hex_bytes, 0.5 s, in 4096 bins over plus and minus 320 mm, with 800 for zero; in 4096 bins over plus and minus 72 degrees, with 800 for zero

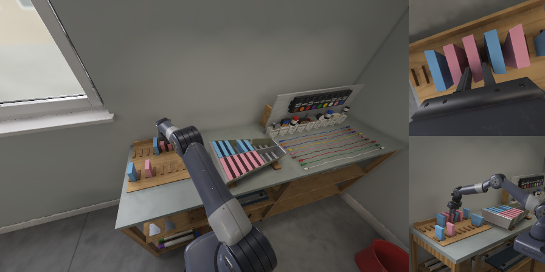R -250 659 704, -10 92 38, 96 0 27, 26. Base. Camera 760, 0 65 76, 100 0 0

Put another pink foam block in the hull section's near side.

7F67FF8127FD7FE7FFCEE800800800
